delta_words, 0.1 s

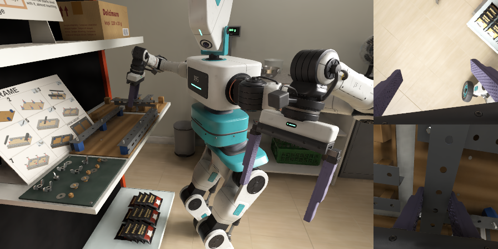R -293 352 1087, -26 96 3, -14 0 -99, 42. L 177 314 349, -20 96 -18, -67 0 74, 128. Base. Camera 435, -1 40 92, 100 1 0

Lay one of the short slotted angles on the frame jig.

R right 5 down 9 away 27 tipleft 1 close 10 L right 0 tipaway 0 open 1 B500500500
